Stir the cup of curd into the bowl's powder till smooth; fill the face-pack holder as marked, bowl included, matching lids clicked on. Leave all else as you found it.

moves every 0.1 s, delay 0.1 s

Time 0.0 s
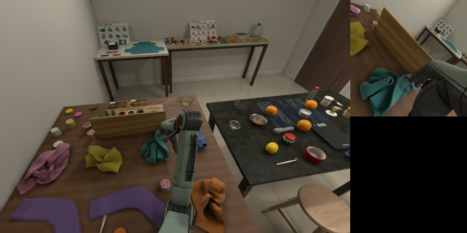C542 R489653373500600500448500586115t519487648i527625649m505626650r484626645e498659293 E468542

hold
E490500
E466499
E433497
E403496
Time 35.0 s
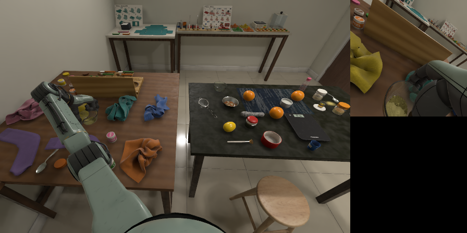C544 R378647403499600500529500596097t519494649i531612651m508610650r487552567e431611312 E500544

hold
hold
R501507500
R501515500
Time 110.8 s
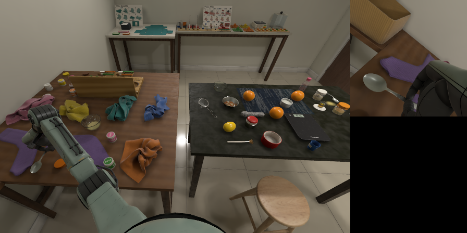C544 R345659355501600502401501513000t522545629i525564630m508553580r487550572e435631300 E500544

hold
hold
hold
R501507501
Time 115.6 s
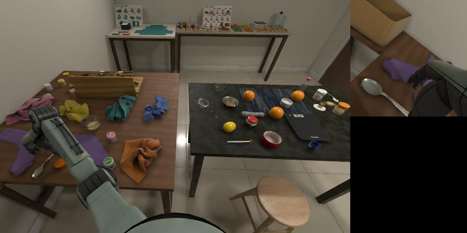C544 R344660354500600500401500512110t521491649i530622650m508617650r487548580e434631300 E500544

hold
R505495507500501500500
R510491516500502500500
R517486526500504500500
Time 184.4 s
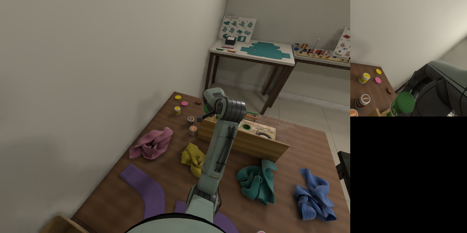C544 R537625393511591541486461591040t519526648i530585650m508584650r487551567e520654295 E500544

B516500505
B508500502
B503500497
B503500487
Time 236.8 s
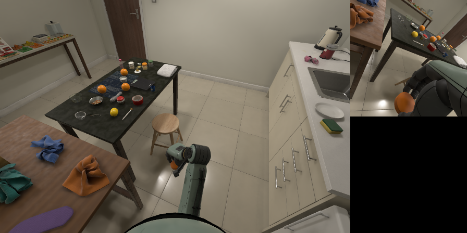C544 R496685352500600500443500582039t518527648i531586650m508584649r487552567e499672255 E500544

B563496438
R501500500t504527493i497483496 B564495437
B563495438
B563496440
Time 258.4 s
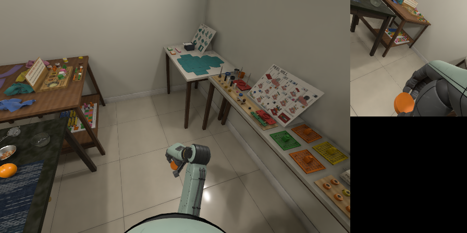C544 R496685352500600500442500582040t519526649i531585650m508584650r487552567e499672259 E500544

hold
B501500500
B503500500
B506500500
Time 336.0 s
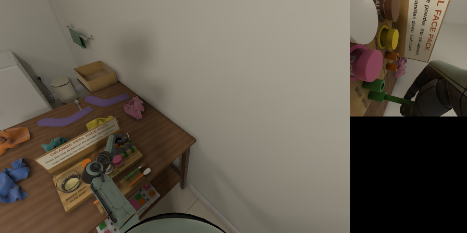C544 R433679380569545557442489580000t520544648i522569650m508554576r487552567e473668266 E500544

R500512500
R500515500
R500513500
R500507500
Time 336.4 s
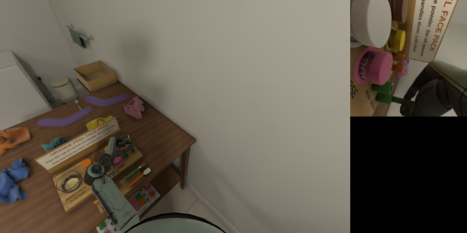C544 R432684380569545557442489580000t520544648i522569650m508554576r487552567e474668265 E500544

R500502500
hold
hold
Rt502508497i501491497
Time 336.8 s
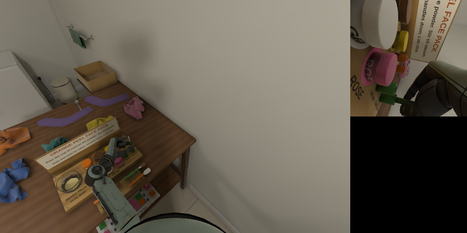C544 R432685380569545557442489580000t520544648i522569650m508554576r487552567e474668265 E500544

Rt501503499i501497499
Rt500499500i500501500
hold
Ri499501500
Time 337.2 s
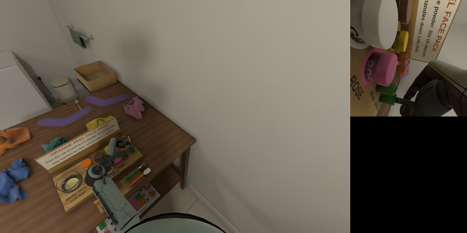C544 R432685380569545557442489580001t520542648i522570650m508554576r487552567e474668265 E500544

Rt500499500
Rt500497500i499503500
Rt500492500i499508499m500499503r500499503
Ri499507500m500499504r500499506
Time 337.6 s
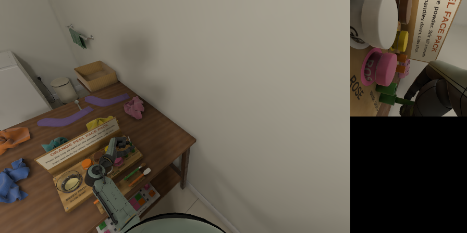C544 R432685380569545557442489580004t520540648i521572650m508554576r487552568e474668265 E500544

Rt500496500m500499509r500499506
Rm500499505r500499507
Rm500500503r500499506
Rm500500503r500498505
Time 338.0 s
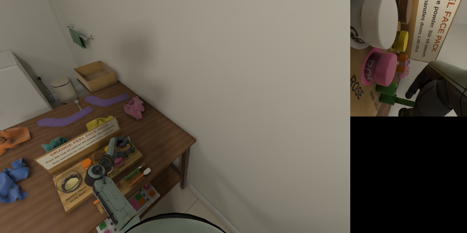C544 R432685380569545557442489580012t520535648i520578650m508552584r487550576e474668265 E500544

hold
hold
R494493495i500498500m500500504
R488485491t500501500i500497499m500500503
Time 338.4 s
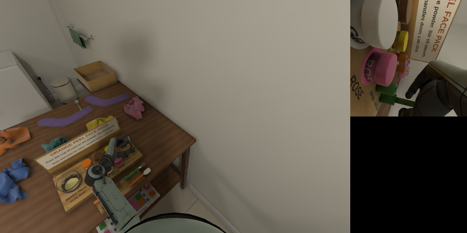C544 R432685380569545557442489580012t520535648i520578650m508552587r487548579e474668265 E500544

R484481488499500501500t500505499i501493498m500500501r500500498
R485482486498500503500t500499500i500499500m500500501r500500501
R493488487495499506500t500502500i500497500m499500500r500501500
R503496491492499508500t501505499i501495499m500500497r500501497
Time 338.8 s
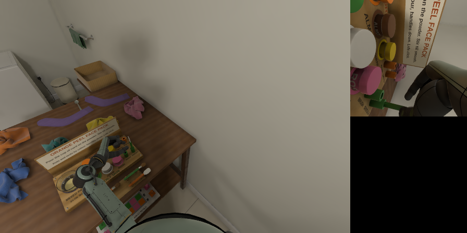C544 R426677375567549556441488580008t520537648i521574650m508552589r487548579e471668265 E500544

R509501492490499511500t501509498i502491498r500500496
R511502491489499513500t499498501i499504501m500500501r500499501
R511502490488499514500
R511502490488499514500t499494502
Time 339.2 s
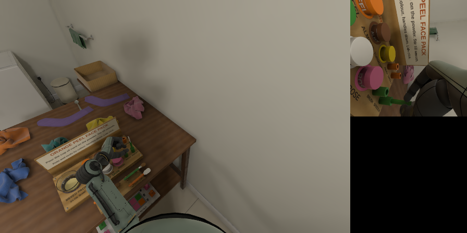C544 R429678370555568548442490581003t520540648i522572649m508552588r487548578e474669264 E500544

R512503491488498514500
R512503491487498514500i500501500
R512503491487499513500
R512503492488499513500
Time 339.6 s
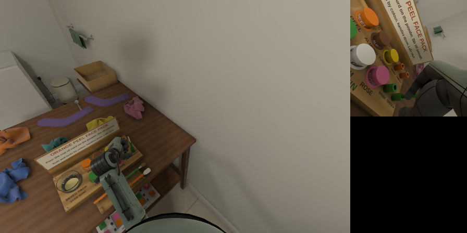C544 R433680365537586535441493580009t519536649i521576650m508552589r487548579e480670263 E500544

R512504492488499514500
R512504491488499514500
R512504491487499514500
R512504491487499514500
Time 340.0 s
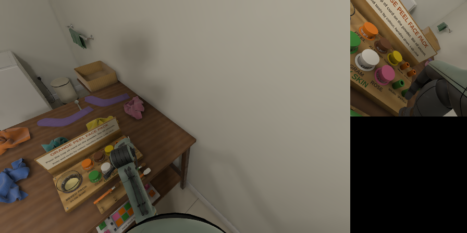C544 R438682360517597518441495580009t519536649i521576650m508552589r487548579e484670263 E500544

R512505491488498514500
R512505491488498514500
R512505492488499514500
R512505492487499513500
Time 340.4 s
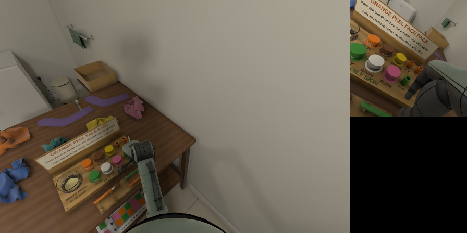C544 R442684355495600500439497579009t519536649i521576650m508552589r487548579e489671263 E500544

R512506492487498513500
R511506492488498514500
R511506492488499513500
R510505492489499511500
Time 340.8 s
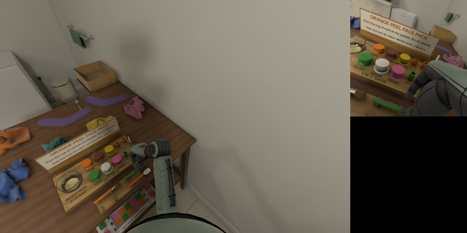C544 R446687351474595481438499578009t519536649i521576650m508552589r487548579e493671264 E500544

R507504494492499509500
R505503496495499506500
hold
hold
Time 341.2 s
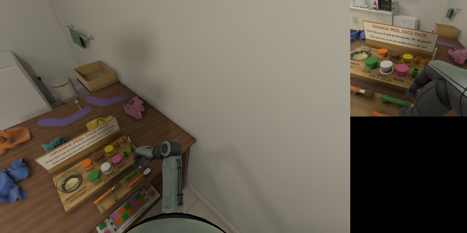C544 R449688348464588471437500577009t519536649i521576650m508552589r487548579e495671264 E500544

R500500500500500500500
hold
R499501501
R492506502
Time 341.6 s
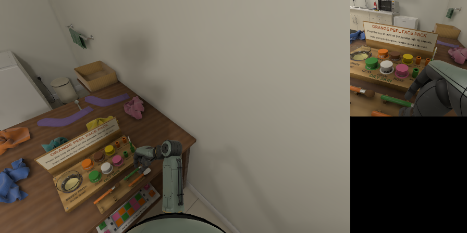C544 R449688348464588471437500577009t519536649i521576650m508552589r487548579e495671264 E500544

R485513503
R481520503
R482524503500501500500
R489523502
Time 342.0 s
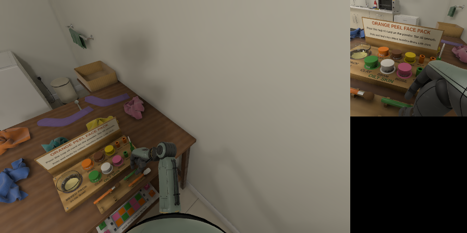C544 R442695349464588470436500577009t519536649i521576650m508552589r487548579e494671264 E500544

R497517501
R500509500
hold
hold
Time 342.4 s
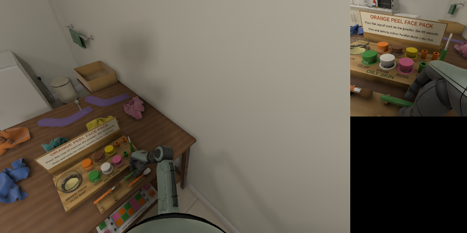C544 R440701350464588470437500578009t519536649i521576650m508552589r487548579e493671263 E500544

Rt500503500i500498500
Rt500507500i500495500
hold
Rt500507499i501495500
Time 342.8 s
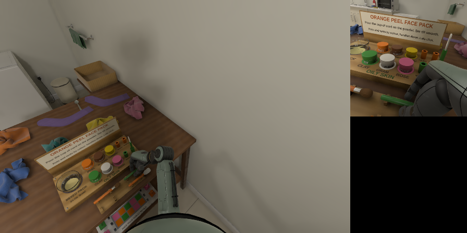C544 R440701350464588471437500578004t520540649i521573650m508552589r487548579e493671263 E500544

Rt500506499i501495500
Rt500501500i500498500
Rt500505498i500495498m500500499
Rt501510496i502491496m500500496r500500497
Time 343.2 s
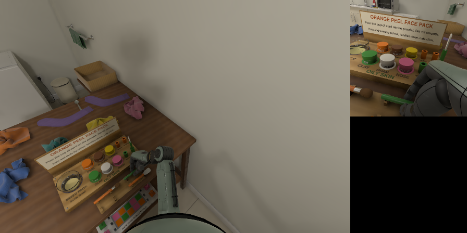C544 R440701350464588471437500578000t520542649i521570651m508552589r487548579e493671263 E500544

R500499500t501514495i502488495r500500496
R500490500m500500496
R500479500m500500496r500500496
R501471498501500498500m500500496
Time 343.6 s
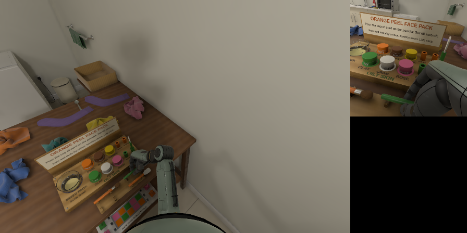C544 R440698350463588471437500578000t519544648i522569649m508553585r487548575e493671263 E500544

R501469496502499496500m500500496r500500497
R502471492504499493500m500500496r500501497
R503475489506499490500
R503478489507498487500t502512497m500500497r500501497
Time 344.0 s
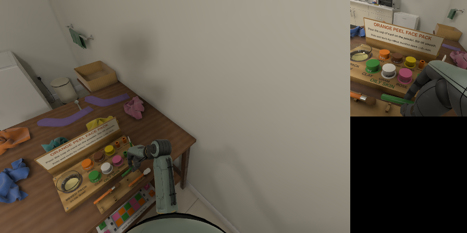C544 R441685347471593475437501577000t519544648i522569649m508553580r487549571e492671264 E500544

R501480492508498484500m500501497r500501497
R498483496508498483500
R496487500508498484500
R494490503509498484500i502489497r499502499
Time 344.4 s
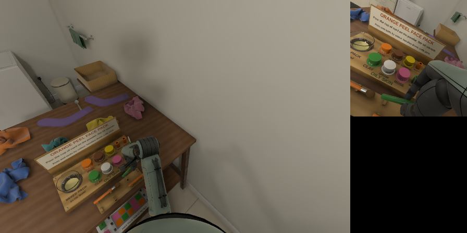C544 R442677345495599487436507576000t519544649i522569649m508554577r487550568e489670266 E500544

R493493506509498484500
R491496509509498484500
R490499511509498484500
R489500514509498484500
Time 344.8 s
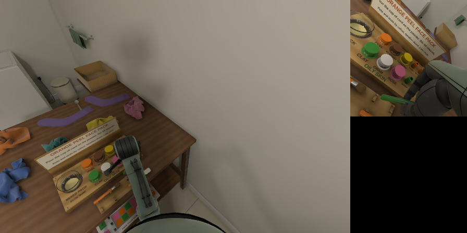C544 R440675349520598501436512576000t519544649i522569650m508554576r486552567e483669269 E500544

R487500517509498484500
R485500520510498484500
R484500522510498484500
R483499526510498484500t503512496m500500499
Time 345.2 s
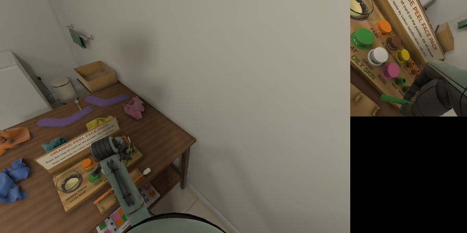C544 R435675358543589515438518576000t519544649i522569650m508554576r486552567e475667272 E500544

R481499530510498484500
R480499532509498485500
R480499532508498487500
R484499527507498490500
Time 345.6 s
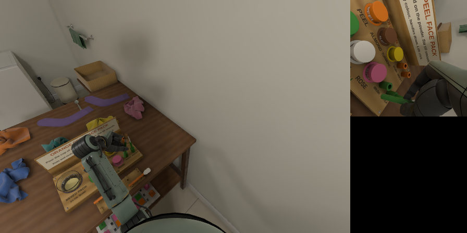C544 R428673371563573527441522577000t520544649i522569650m508554575r486552567e465662278 E500544

R489499519505498494500
R495499509502499497500
hold
hold
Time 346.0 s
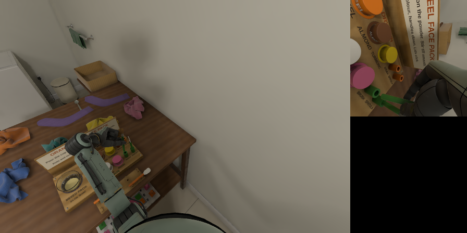C544 R424672378569565532442524578000t520544649i522569650m508554575r486552567e459658282 E500544

R501504499503500501500
R501507497505500501500
R501509497504500501500
R501509499
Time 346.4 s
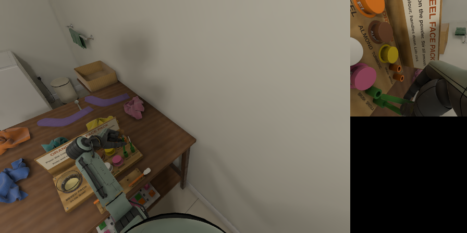C544 R424674378568564535442520579000t520544649i522569650m508554575r486552567e460660280 E500544

R501507500
R500504501
R500502501
R500501502
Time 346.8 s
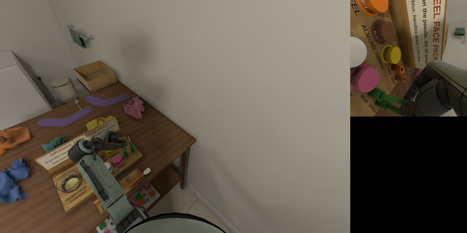C544 R424677378568564535441519579000t520544649i522569650m508554575r486552567e461661278 E500544

R500501502
R500501502501500500500
R500501497507500500500
R500500491514500499500
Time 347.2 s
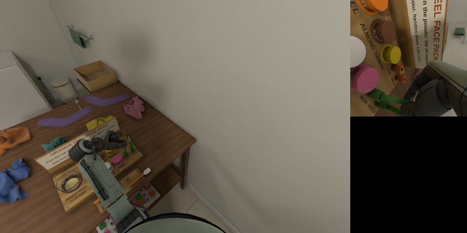C544 R424677379568563536442517579000t520544648i522569650m508554575r486552567e461661279 E500544

R500501488517500499500
R500503488518500499500
R500504489518500499500
R499505490516500499500
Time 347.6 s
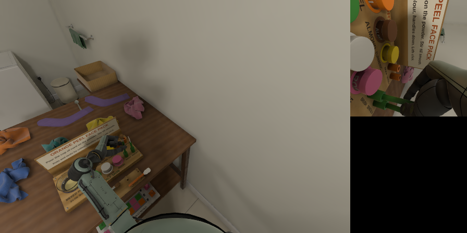C544 R424678374569552551442497581000t520544648i522569650m508554575r486552567e467666269 E500544

R499503494510499499500
R500501498
hold
hold
